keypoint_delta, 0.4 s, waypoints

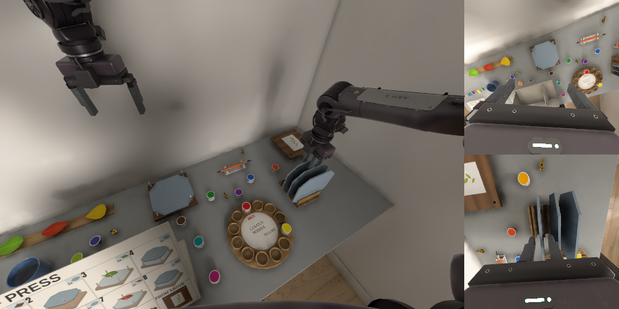R 297 529 444, 0 100 0, 42 0 -91, 26. L -292 251 386, 0 100 0, 100 0 6, 110. Base. Camera 711, 0 74 68, 100 0 0

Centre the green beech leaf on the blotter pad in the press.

R501500499510500478489500524 L500500499501499501501499501 B500500500
